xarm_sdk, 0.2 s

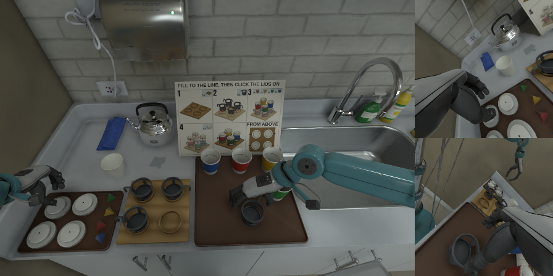R 335 -203 100, 1 0 -100, 23 97 0, 89, tips 15 -5 125, 24 99 126, 6 99 125. L 447 338 164, 0 0 -100, -100 0 0, 32, tips 15 -23 124, 23 -70 125, 6 -70 125. Base. Head -12 47. Camera 97 -17 676, 67 -14 -73, -21 -98 0
right.set_servo_cartesian([334.6, -202.6, 100.1, 179.9, 0.5, 166.5])
right.set_gripper_position(792)
right.move_thumb(15.2, -5.4, 124.7)
right.move_index(24.0, 99.0, 125.7)
right.move_middle(6.1, 99.0, 125.5)
left.set_servo_cartesian([447.1, 337.8, 163.6, 180.0, 0.0, -90.1])
left.set_gripper_position(285)
left.move_thumb(15.2, -23.1, 124.2)
left.move_index(23.5, -70.4, 125.2)
left.move_middle(6.4, -70.2, 124.8)
base.move(0.0, 0.0, 0.0)
head.move(-12.0, 47.0)

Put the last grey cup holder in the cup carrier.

right.set_servo_cartesian([329.5, -213.3, 92.1, 180.0, 0.0, 169.8])
right.move_thumb(15.2, -6.0, 124.8)
right.move_middle(6.1, 99.2, 125.5)
left.set_servo_cartesian([447.3, 338.0, 163.6, 180.0, 0.0, -90.1])
left.set_gripper_position(283)
left.move_thumb(15.2, -23.0, 124.2)
left.move_index(23.5, -70.5, 125.1)
left.move_middle(6.4, -70.3, 124.8)
base.move(-0.2, 0.2, 0.0)
head.move(-12.0, 46.9)
